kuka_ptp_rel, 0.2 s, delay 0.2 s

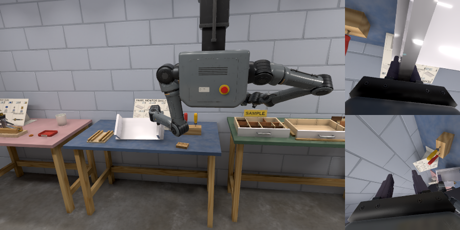R joints 41 77 -82 130 21 -11 3, 481 -178 364, 77 61 -18, -47 35 -81, 50. L joints 3 -13 47 106 -41 -52 -4, 510 425 176, 78 6 -62, -8 100 0, 22. Torso joints 568. Base. Camera -1058 20 748, 93 17 -32, 17 -98 -4

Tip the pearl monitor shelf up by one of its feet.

R: PTP_REL {A1 0.06, A2 0.07, A3 0.04, A4 0.08, A5 -0.07, A6 -0.04, A7 0.07}
L: PTP_REL {A1 -7.40, A2 0.73, A3 -1.81, A4 1.04, A5 1.55, A6 13.86, A7 1.57}
L: GRIP(0.0)
